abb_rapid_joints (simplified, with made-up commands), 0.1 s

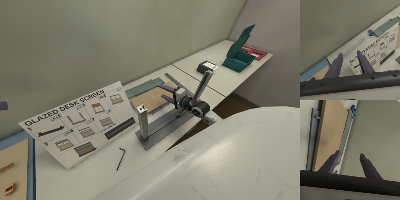R joints -23 31 7 121 -147 24 -98, 503 -316 130, 94 17 -30, 28 16 95, 70. L joints 66 74 -39 124 -98 79 24, 492 284 359, 61 -24 -75, -37 -93 0, 50. Torso joints 399. Base. Head -28 50. Camera 138 -36 583, 57 -30 -77, -47 -88 0
T_ROB_R: MoveAbsJ [-23.2,30.6,7.1,120.6,-147.4,24.2,-97.8], v10, fine, tool0;
T_ROB_R: g_MoveTo 70.3;
T_ROB_L: MoveAbsJ [65.7,74.4,-39.2,123.8,-97.6,78.7,24.4], v10, fine, tool0;
T_ROB_L: g_MoveTo 49.6;
Set_torso [398.8];
Set_base [0.0,0.0,0.0];
Set_head [-27.9,50.0];

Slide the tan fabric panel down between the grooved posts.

T_ROB_R: MoveAbsJ [-25.6,25.6,9.0,120.4,-149.1,25.6,-95.8], v300, fine, tool0;
T_ROB_L: MoveAbsJ [65.8,74.3,-39.2,123.8,-97.6,78.8,24.4], v20, fine, tool0;
Set_base [-0.1,0.0,0.0];
